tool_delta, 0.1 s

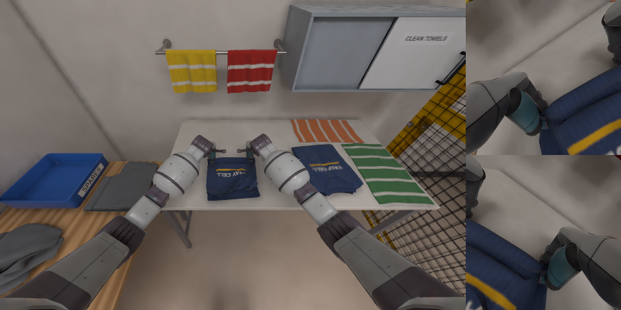R 103 735 684, 0 100 3, -3 -3 100, 9, tips 21 34 153, 30 63 155, 6 64 155. L -123 735 676, 0 100 3, 4 3 -100, 8, tips 21 -32 154, 30 -59 154, 5 -62 155. Base. Head 0 46. Camera 764, 0 72 70, 100 0 0

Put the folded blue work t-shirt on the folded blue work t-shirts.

R499500504500500500491t504537487i498476489m501487494 L499500506500500500492t504462487i497521490m502511494
